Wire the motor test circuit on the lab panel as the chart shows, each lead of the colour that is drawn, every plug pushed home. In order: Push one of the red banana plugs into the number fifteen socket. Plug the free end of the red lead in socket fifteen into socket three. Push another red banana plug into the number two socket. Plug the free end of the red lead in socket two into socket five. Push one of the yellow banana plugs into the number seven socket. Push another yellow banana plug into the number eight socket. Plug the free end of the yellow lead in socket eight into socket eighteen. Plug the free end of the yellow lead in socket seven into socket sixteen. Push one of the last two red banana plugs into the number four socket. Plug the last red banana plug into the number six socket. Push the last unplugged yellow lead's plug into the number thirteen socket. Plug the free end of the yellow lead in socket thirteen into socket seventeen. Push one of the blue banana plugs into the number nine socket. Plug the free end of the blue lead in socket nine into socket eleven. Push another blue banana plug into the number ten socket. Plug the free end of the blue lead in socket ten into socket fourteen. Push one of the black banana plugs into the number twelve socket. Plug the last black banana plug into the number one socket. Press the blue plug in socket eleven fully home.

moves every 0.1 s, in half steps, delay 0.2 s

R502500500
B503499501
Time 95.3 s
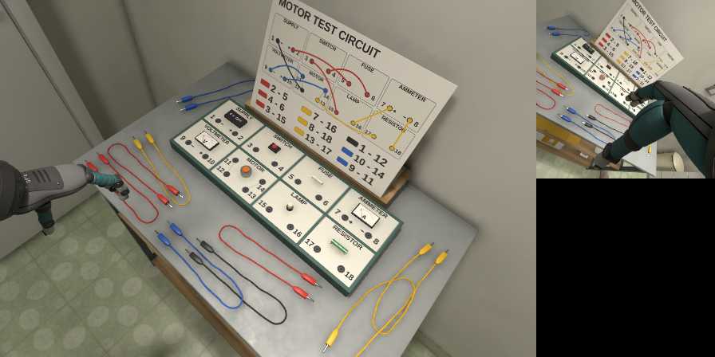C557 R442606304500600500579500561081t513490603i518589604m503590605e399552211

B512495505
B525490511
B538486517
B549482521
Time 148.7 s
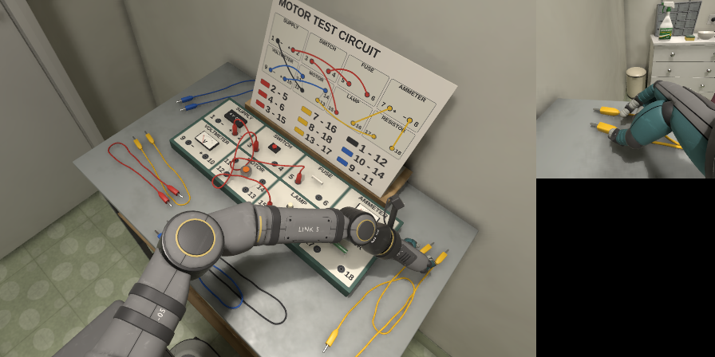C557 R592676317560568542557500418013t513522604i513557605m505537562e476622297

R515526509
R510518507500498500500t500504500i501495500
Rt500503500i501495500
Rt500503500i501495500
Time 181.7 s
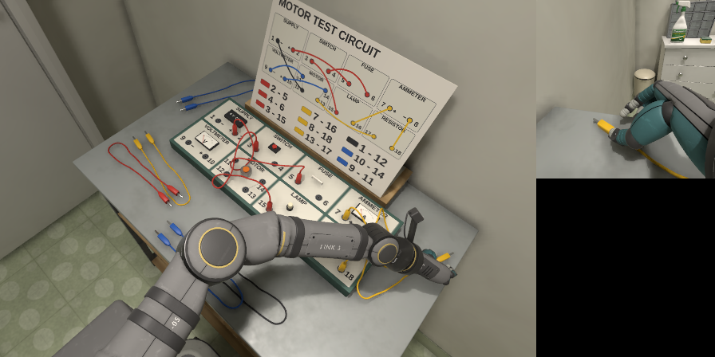C557 R601676312556568547564500423012t513522604i513557605m505536562e484620294

R517528513t500501501i500497500
R517528513t500504500i500495500
R515526511t500504500i500495500
R510518507t500505500i500495500
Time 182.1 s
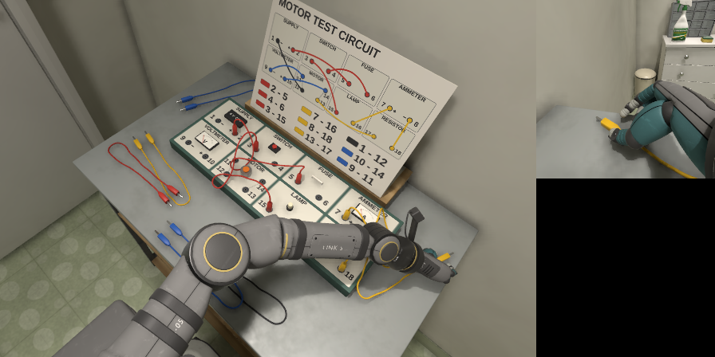C557 R602678314556568547564500423012t513522604i513557605m505536562e486623293

Rt500504500i501495500
Rt500503500i501495500
Rt499504500i500494500
Rt499503499i500496499
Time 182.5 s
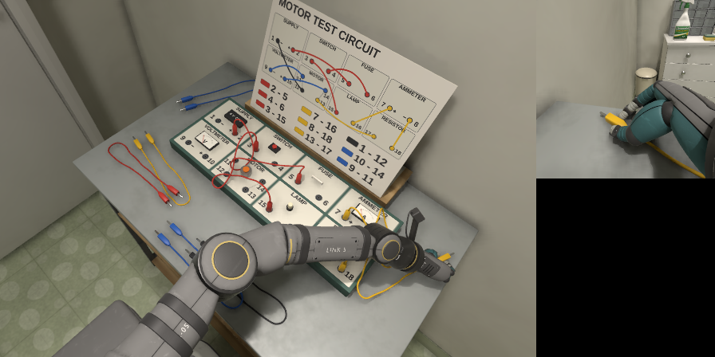C557 R604681315557568547564500423005t513527605i513551606m505536562e488627291

R502500500t500510497i501490496m500500498
R500480502t501516494i503484493m500500497
R496448502498498504500t501518493i503484492
R486402503496492508500t501516494i503486494m500500497
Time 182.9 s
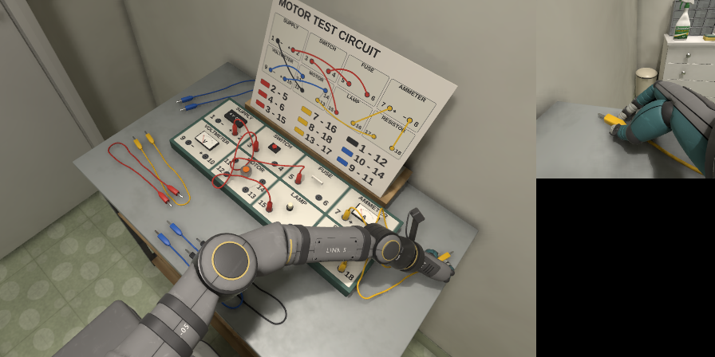C557 R604681315557568547564500423003t514528605i513549606m505537562e488627291

R474368504491484514500t500509497i501491497m500500497
R463344508487476517500t501508498
R455334507485472519500t502509497i501489496m500500497
R449332511481468523500t502511496i502487495
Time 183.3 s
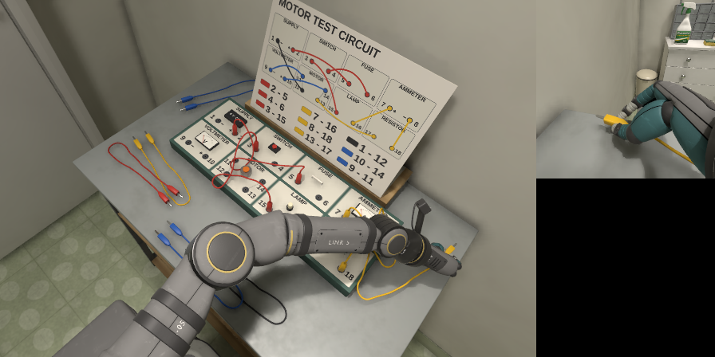C557 R603670315553570547566500425001t513529604i515549605m505537558e486617292

R443340511478466525500t502514495i502486494m500500498
R435376514472458526500t502515495i502484494m500500498
R427420516468452528500t502517494i503483493m500500498
R421458517462448528500
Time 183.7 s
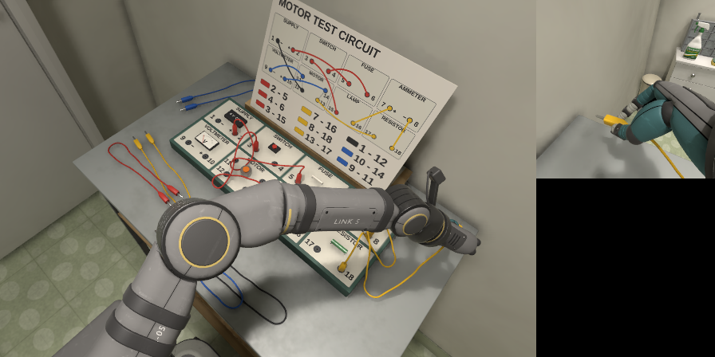C557 R595646317538579547576501436001t513529604i513548605m505537556e482593289

R417482519460446528500t503517494m500501498
R415492521456444525500
R415496521457444523500
R414498523455444519500
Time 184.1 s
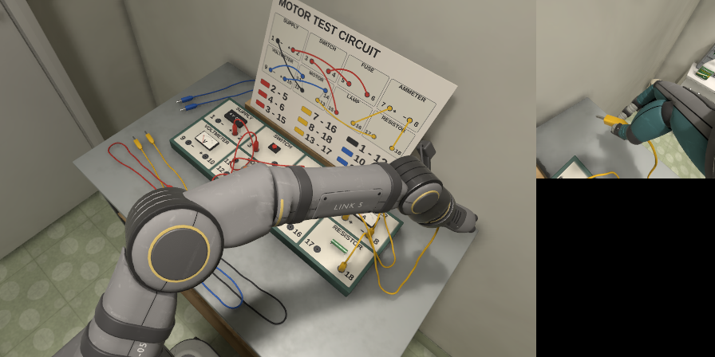C557 R583637319516591539590503456001t513529604i513548605m505537554e479581283

R414498523453444517500
R412498523453444513500t502515495i502484494
R412498523451444509500t502510497i502490496
R412498523452444505500t502508498i502491497
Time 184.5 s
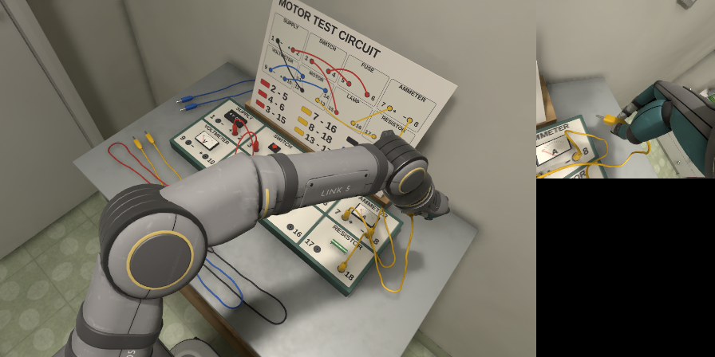C557 R569636322497598518598506483001t513529604i514548605m505538553e475576281

R412500523452444503500t502507498i502492497
R410500523452446499500
R410504523452444497500
R408516523452444493500
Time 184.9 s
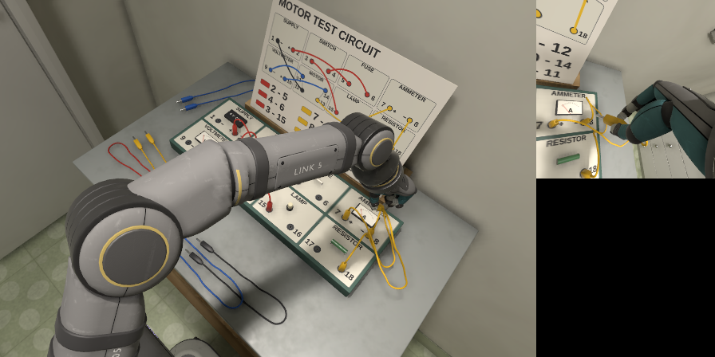C557 R556636324493599491599508511002t514528604i514548606m505538553e469573281

R408528523455444489500
R408542523455444485500
R407552520457444483500
R407556520457444481500
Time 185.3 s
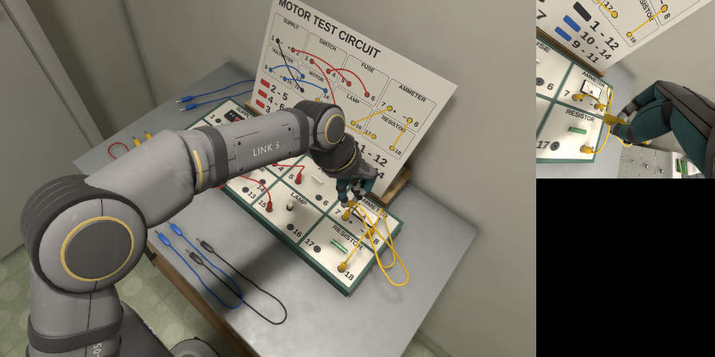C557 R542638327502594466592511537002t514529604i514549605m505538553e460572281

R409562519459444480500
R415576517463448478500
R425590514469454480500
R447598509479468485500
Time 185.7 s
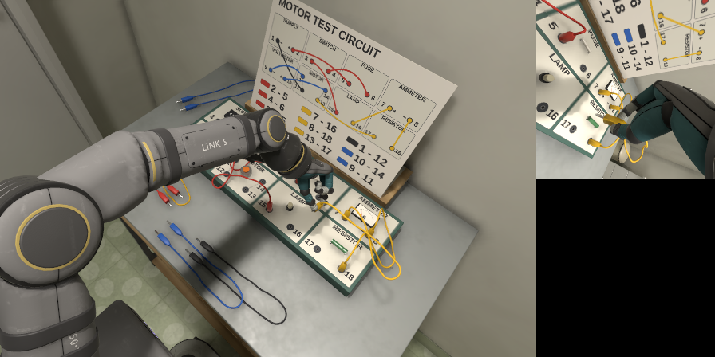C557 R529646329523583450579513559002t514528604i514549605m505538553e449573282

R472592504
R490568499
hold
hold
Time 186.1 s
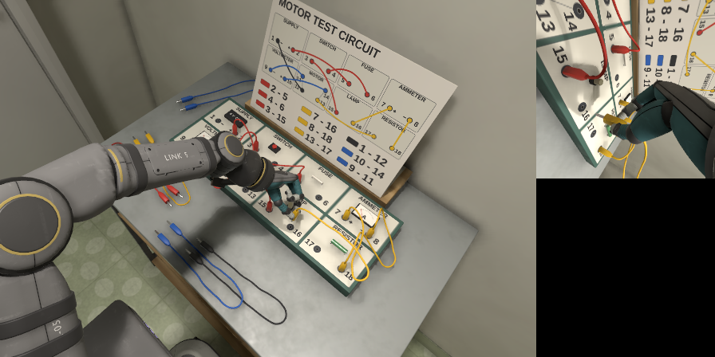C557 R520659331542573445567516572002t514528604i514549605m505538553e440580285

hold
hold
hold
R502500502500500496500
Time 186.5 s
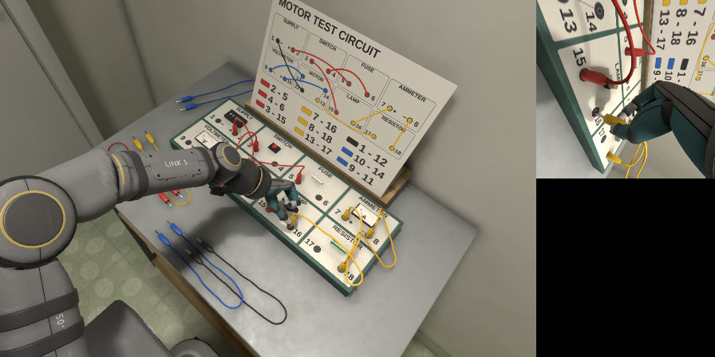C557 R519664331543572446567516573002t514528604i514549605m505538553e439582287

R504500504500500492500
R504502504
R504504502500500494500
R502508500500500496500
R500512498502500496500
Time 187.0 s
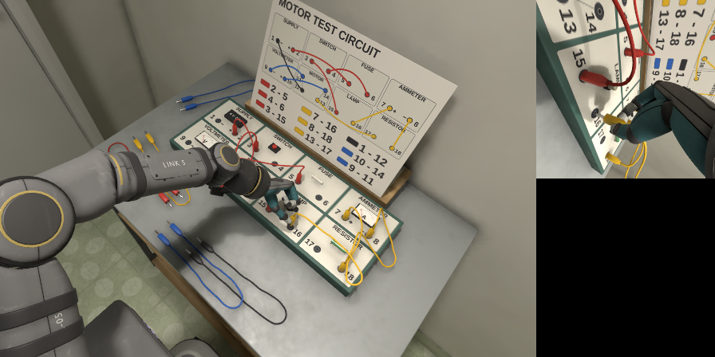C557 R520664331544571446567514573002t514528604i514549605m505538553e438584288

R498514498502498494500
R498514498502498492500
R498510500
R500508498500500496500
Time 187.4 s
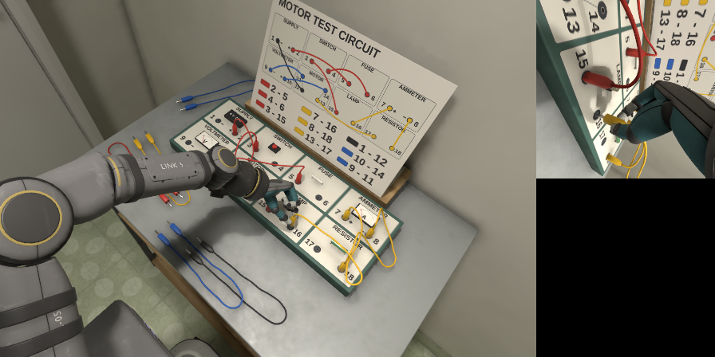C557 R520666331546571446567512573002t514528604i514549605m505538553e436586288

Rt503510497i501491497
R502502498t503512496i501489496
Rt503514495i501487495
Rt503515495i502485495
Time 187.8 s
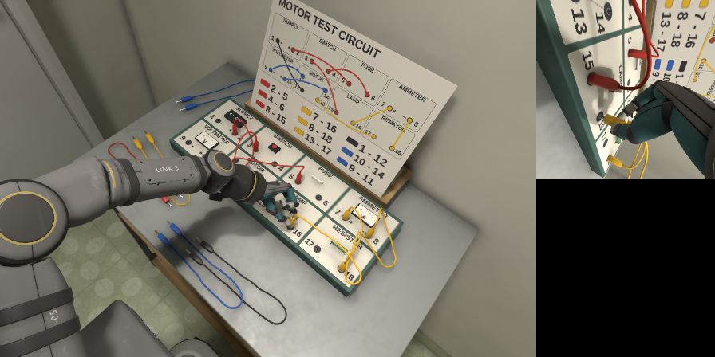C557 R519667331548569447567509573002t513529604i514549605m505538553e434588289

Rt503512496i502488496
R502502500t503515495i503485494
R502506500t503516494i503484493
R502512498t502517494i502483493
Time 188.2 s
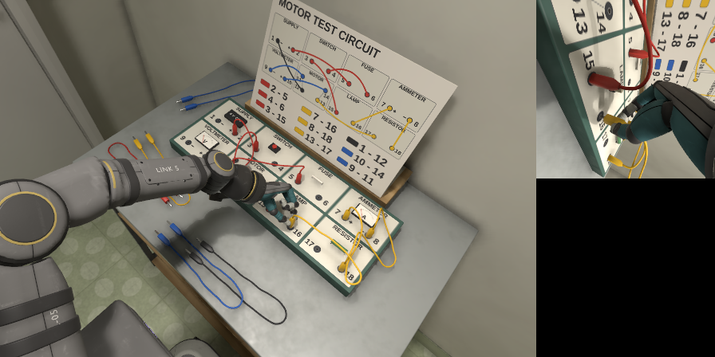C557 R519667331548569447567509573002t514529604i514549606m505538552e434588289

R502516498t502521492i502479491
R502520498t503524489i504476488
R502524498t505527487i506473486
R502526498500500500500t506530485i507471483
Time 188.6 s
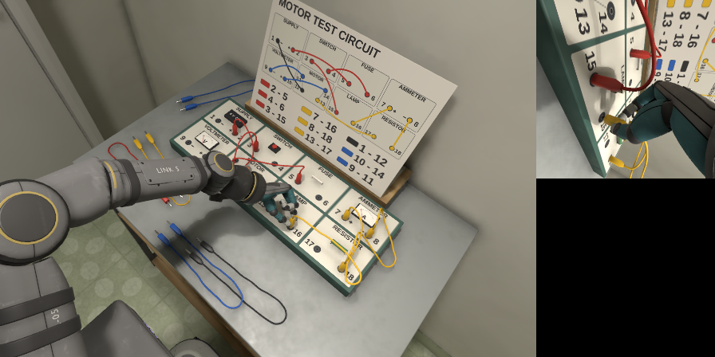C557 R519668331548569447567509573001t514529604i513548606m505538552e434588289

R502526500t506533482i507468480
R502520500t506534481i508467479
Rt505527487i505474486
R502508498t502510497i501491497
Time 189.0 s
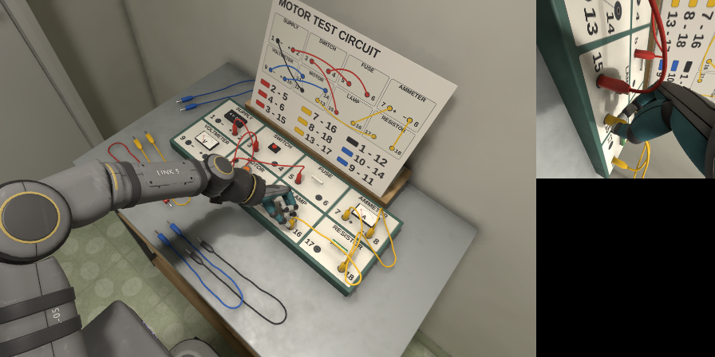C557 R519670331549569447568509573000t513530604i513548605m505538552e434590290

R502500498t501499500i500501500
R502496498i500501500
Rt502498500i500501500
Rt501498500i500502500
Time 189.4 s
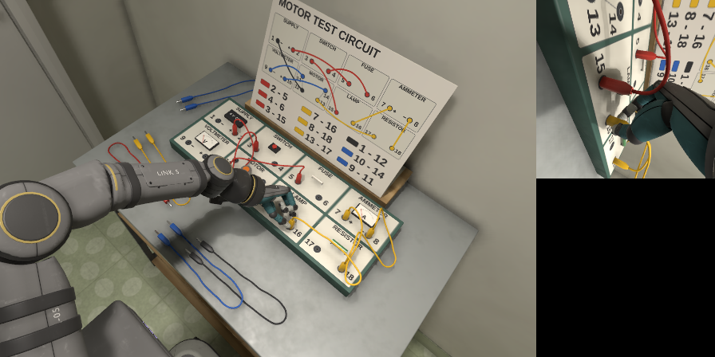C557 R519670332549569447568509573002t512529604i513549606m505538552e434591290

Rt500495500i499506500m500500501
Rt500494500i500508499m500500502
Rt500496500i500506500m500499506
Ri500503500m500497505
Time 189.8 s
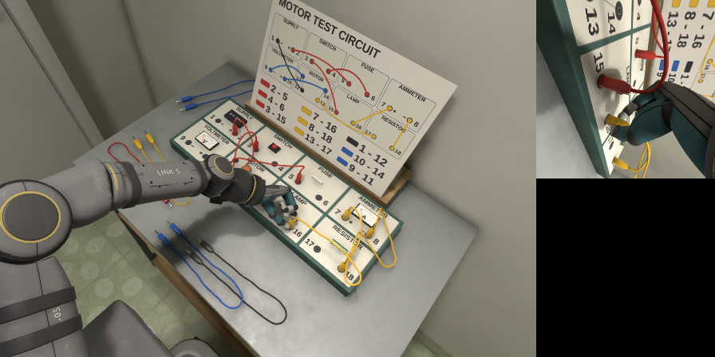C557 R519670331549569447568509573007t513526604i513552606m505538553e434590290

R496488506m500498505
R487468517i500499500m500499503
R474434531
R463400542m500500502
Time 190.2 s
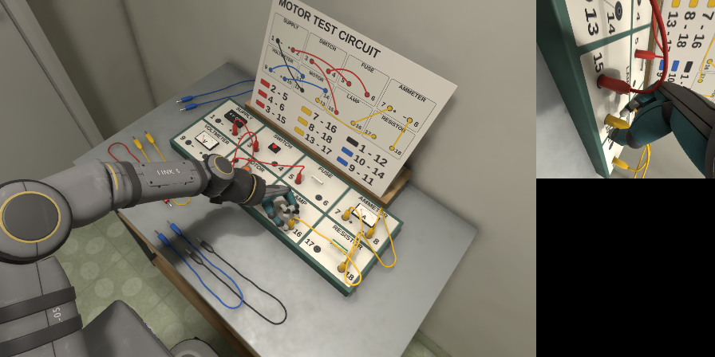C557 R519670332548569447568509573012t513522604i513558606m505535558e434590290

R466384540
R474384529
R487408515m500501501
hold
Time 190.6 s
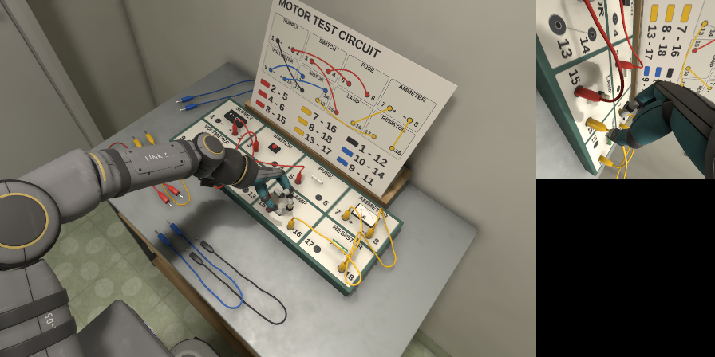C557 R514658337549569447567509573012t513521604i513557606m505535561e434584286

R500472500m500501501
Rm500501501
hold
hold
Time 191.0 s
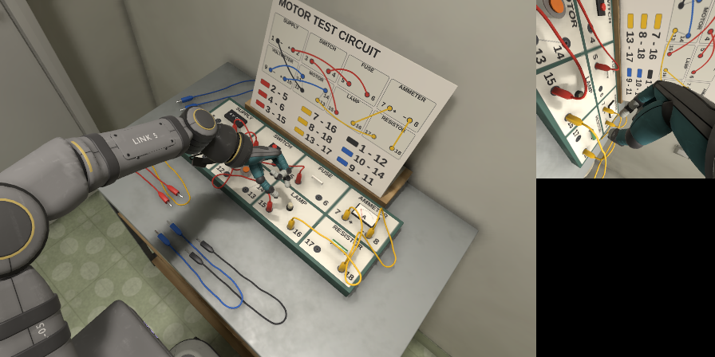C557 R512647339548569447567509573012t513521604i513557606m505536562e435579283

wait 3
B500506500
B500517500
R500500502 B500530500
B500542500
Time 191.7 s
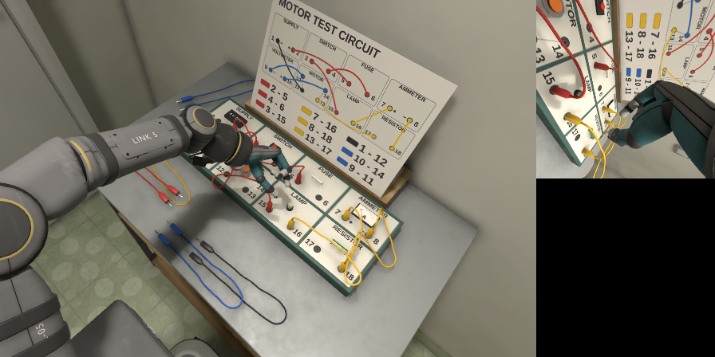C557 R512646339548569447567509573013t513521604i513557606m505537562e434579283

B501552500
B501561501
B500567501
B500570500
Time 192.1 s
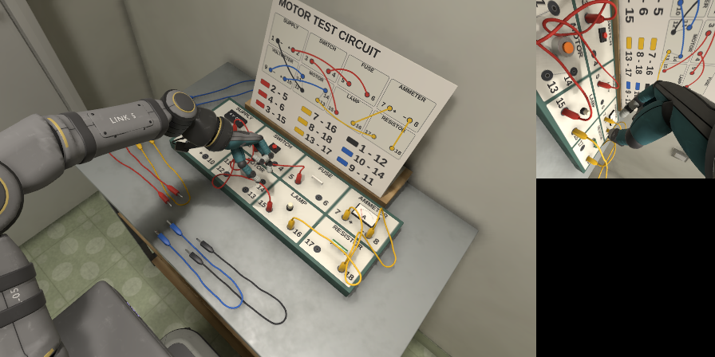C557 R501646349548569447567509573013t513521604i513557606m505537562e423579293

B500571500
B501570500
B500566500
B500559500
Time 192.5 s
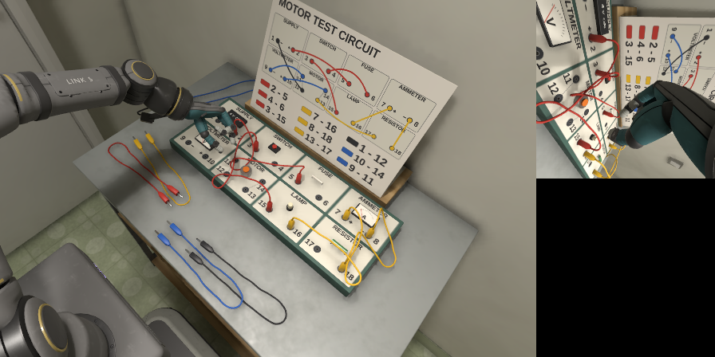C557 R481646368549569447567509573013t513521604i513557606m505537562e403579312

B500551500
B501541500
B500529500
B500515501
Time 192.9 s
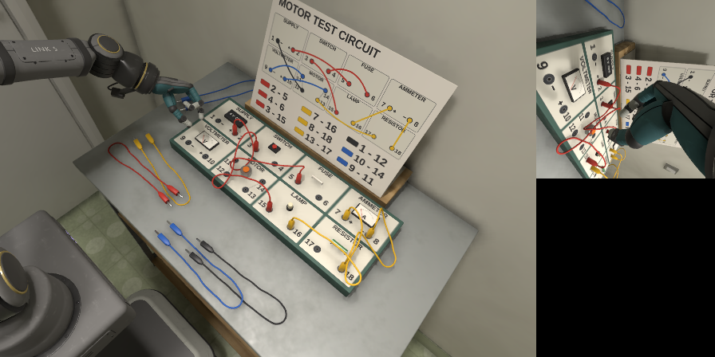C557 R463646384549569447567509573013t513521604i513557606m505537562e385579328

hold
hold
hold
hold
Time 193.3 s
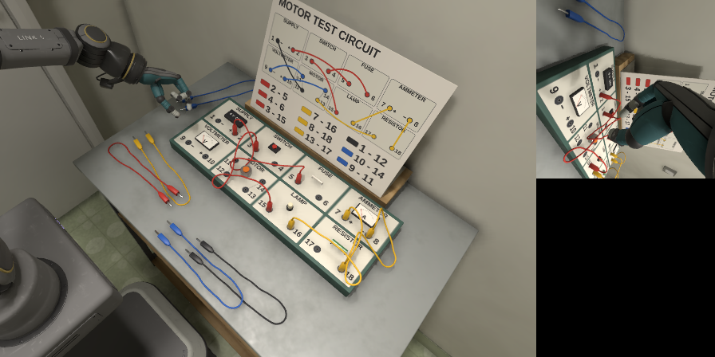C557 R457646389549569447567509573013t513521604i513557606m505537562e379578333

R491502479502498500500
R481506453506496498500
R465512416510494499500
R453524389512492499500
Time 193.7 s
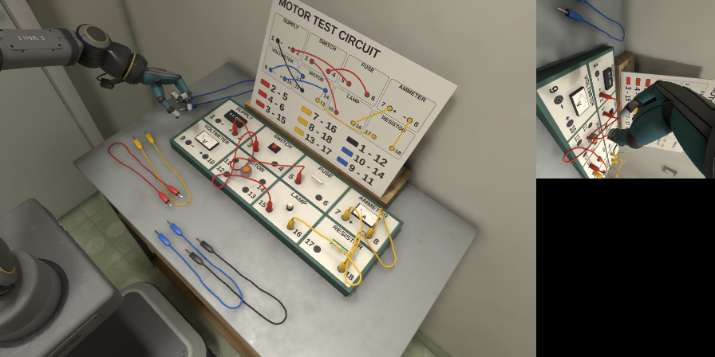C557 R457646389549569447567509574013t513521604i513557606m505537562e379578333

R447548379512490499500
R451578385510490501500
R460608405508492500500
R472624428506496500500
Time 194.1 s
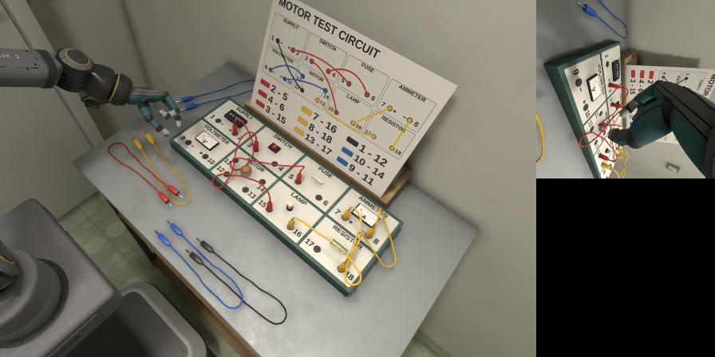C557 R451650375551572453564504577013t513521604i513557606m505537562e370573322

R481618449504498500500
R488600463504498500500
R493566476
hold
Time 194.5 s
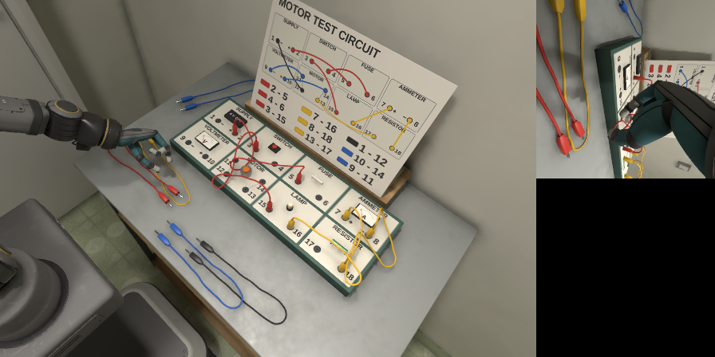C557 R446666363553573458561501579013t513521604i513557606m505537562e359582321

hold
hold
hold
hold
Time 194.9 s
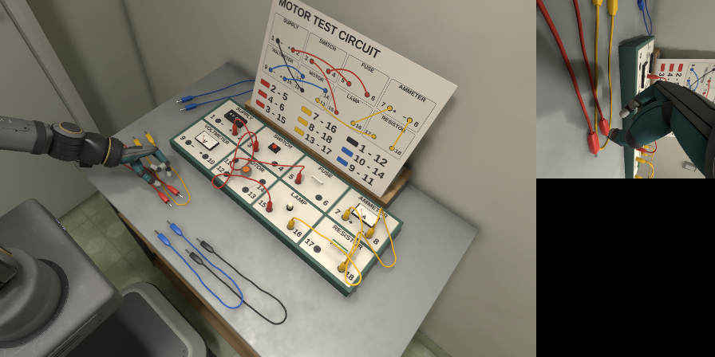C557 R444675360554574459561500579013t513521604i513557606m505537562e355589322

R506506496
R510514493
R517524487500500502500
R521530483t500503500i500497500
R521532485502498502500t500505500i500495500
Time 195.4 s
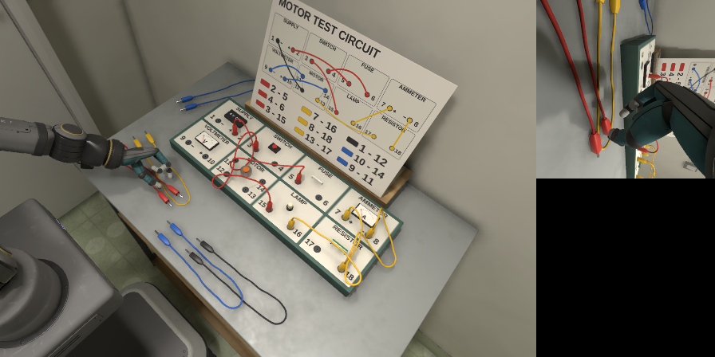C557 R445676360554574459561500579013t513521604i513557606m505537562e355589323

R519528487i500494500
R513520491t500504500i500494500
Rt500504500i501494500
Rt500504500i501494500
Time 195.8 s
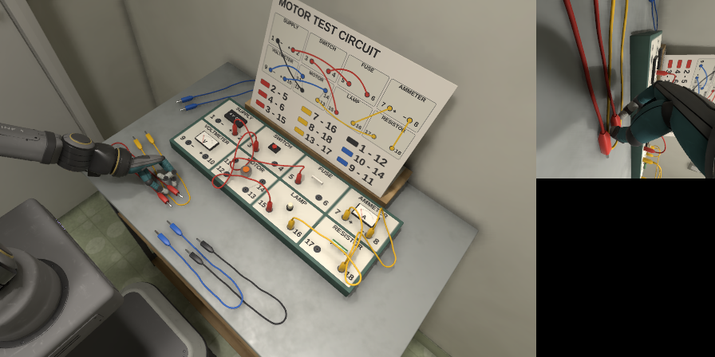C557 R448680358553575460560500580006t513526604i513552606m505537562e355594326

Rt501500500i500497499
Rt501507498i501490497m500500499
R504498498t502515495i503483493m500500497
R508474498500502502500t503519493i504480491
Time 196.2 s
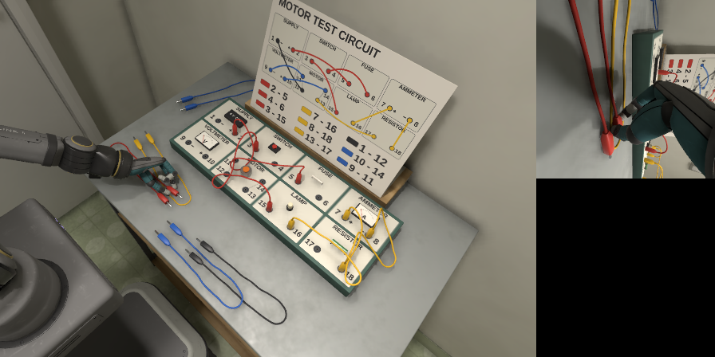C557 R448681357553575460560500580003t512527605i513549606m505537562e355595326

R514444503504506506500m500500497
R532400508513514515500t502516495i502484494m500500497
R551368511523524525500t502511497i502489496
R571350512532532532500t501512496i502487495m500500497
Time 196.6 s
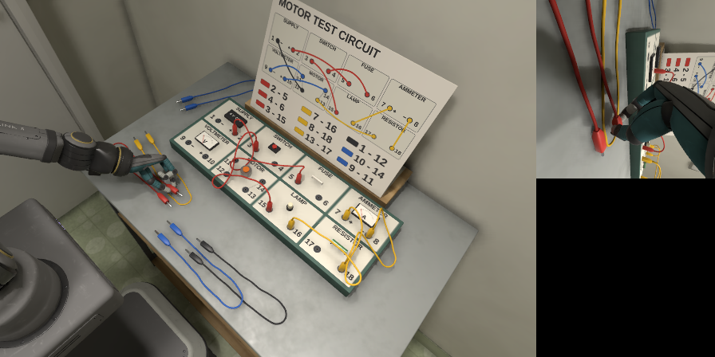C557 R449677358552576460561500579001t512528604i513547605m505537559e356592326

R583352511538538536500t502514495i503485494
R592388507542542539500t502516494i503484493m500500497
R596430508546544539500t502518494i503482493
R598466510548544537500t502512496i501487495m500500498
